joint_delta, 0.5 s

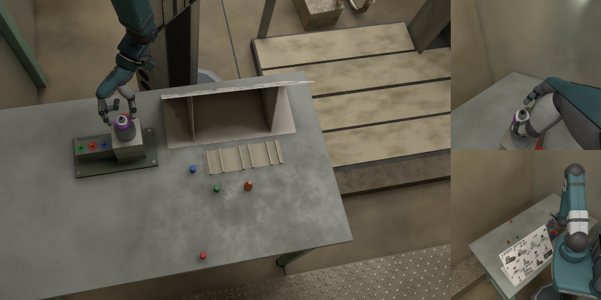R joints 80 51 138 -60 52, 174 -433 229, 54 -30 -79, -49 -87 0, 28, tips 16 17 124, 15 76 125, 6 43 74. Torso joints 921. Base. Camera 647 -678 1296, -18 32 -93, 75 65 8

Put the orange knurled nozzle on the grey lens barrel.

R403480394654431501t500500500i500500500m500500500 B500500500
